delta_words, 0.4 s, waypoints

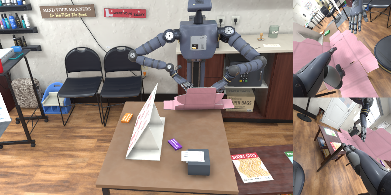R 236 1027 1874, 14 98 -15, 68 -20 -71, 30, tips 56 104 75, 26 143 97, 4 154 102, -17 145 97, -40 121 88. L 444 963 1655, 5 100 0, 100 -5 -2, 89, tips 23 -45 80, 27 -144 97, 4 -156 99, -18 -145 97, -39 -123 85. Base. Camera 1828, -3 49 87, 100 6 0

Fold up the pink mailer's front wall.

R right 11 down 47 away 25 tipnear 2 ccw 1 tipright 2t501500500i500499501m500500500r500500500l499502497 L left 63 down 50 near 5 tipaway 0i500500500m500500499r500500500l500500500 B500500500
